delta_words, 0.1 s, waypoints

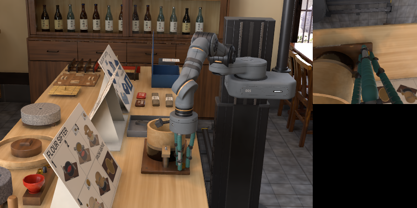R 109 740 1475, 0 100 0, 62 0 -79, 27. Base. Camera 772, 1 32 95, 100 -2 0

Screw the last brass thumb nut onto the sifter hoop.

R up 27 tipaway 0 close 7 B500500500
